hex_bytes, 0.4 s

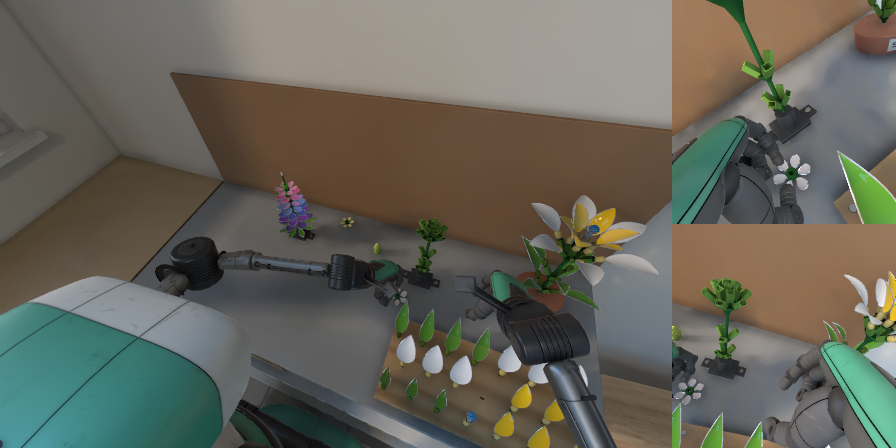R 210 564 254, -26 95 18, 56 -1 83, 20, tips 15 23 124, 15 71 126, 6 44 74, -10 40 66, -22 39 59. L 79 716 354, 23 95 -19, -60 -2 -80, 12, tips 18 -28 106, 17 -66 108, 6 -43 74, -10 -40 66, -21 -39 60. Base. Camera 761, -7 76 64, 100 10 0

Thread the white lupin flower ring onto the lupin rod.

7F97FF7FB8028067F0CC580080080080080080080080080080080080080080080085E8118748048117F3E17800800800800800800800800800800800800800800800800800800
